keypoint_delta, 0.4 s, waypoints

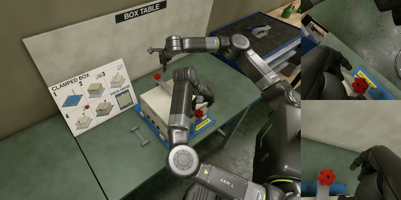R 74 673 844, 0 100 0, -19 0 98, 35, tips 15 12 124, 15 82 125, 7 44 74, -10 41 65, -21 39 59. L 236 673 555, 0 100 0, -96 0 -28, 35, tips 16 -12 124, 15 -81 125, 6 -44 74, -10 -40 66, -21 -39 60. Base. Camera 943, 1 75 66, 100 -1 0

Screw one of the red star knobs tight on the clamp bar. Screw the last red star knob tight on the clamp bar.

R573465473500501499500501499t500500500i500500500m500500500r500500500l500500500 L475465426497501499505501501t500500500i501500500m500500500r500500501l500500500 B500500500
